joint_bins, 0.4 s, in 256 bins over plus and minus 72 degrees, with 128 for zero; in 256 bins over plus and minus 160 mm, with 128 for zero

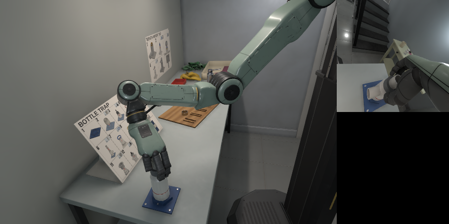R joints -17 40 63 38 -109 -92, 605 282 149, 0 0 -100, -51 86 0, 56, tips 20 18 149, 31 94 150, 8 94 150, -14 48 80. Torso joints 735. Base. Camera 487 779 617, 11 -88 -47, -99 -7 -10

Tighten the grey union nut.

128 128 128 128 128 128 101 128 132 128 128 124 128 128 123 128 128 128 128 128 128 128 128
